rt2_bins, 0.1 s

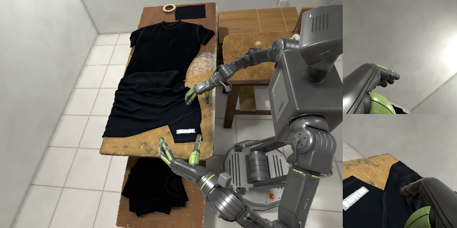R 432 -132 937, 26 23 -94, 91 25 32, 96, tips 15 -12 123, 21 104 125, 4 107 125, -12 107 122, -28 104 102. L 459 266 1293, 20 -98 -8, -98 -20 -8, 96, tips 15 12 123, 21 -106 124, 4 -106 125, -13 -107 122, -28 -104 102. Camera 378 545 1888, 17 -52 -83, -99 -11 -13

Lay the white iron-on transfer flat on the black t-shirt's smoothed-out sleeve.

1 128 128 128 128 128 128 0 128 128 128 128 128 128 128 128 128 128 128 128 128 128 128 128 128 128 128 128 128 0 128 128 128 128 128 128 128 128 128 128 128 128 128 128 128
